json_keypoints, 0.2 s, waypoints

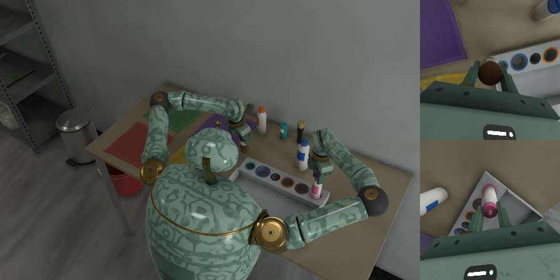R 496 -229 159, 1 0 -100, -67 -74 -1, 29. L 532 123 164, 24 -10 -97, -43 -90 -1, 43. Base. Camera -519 -545 1379, 56 45 -70, 57 -82 -8
{"right": {"points": [495.2, -229.3, 279.2, 512.9, -210.9, 159.4, 480.0, -247.4, 159.0]}, "left": {"points": [503.7, 134.8, 279.7, 518.6, 94.3, 163.4, 545.9, 151.3, 164.2]}, "base": [0.0, 0.0, 0.000]}

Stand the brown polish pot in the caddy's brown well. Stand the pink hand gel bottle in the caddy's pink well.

{"right": {"points": [494.8, -229.4, 275.5, 511.3, -212.2, 155.7, 480.8, -246.1, 155.4]}, "left": {"points": [503.5, 134.9, 280.0, 519.3, 96.0, 163.7, 544.9, 149.6, 164.5]}}
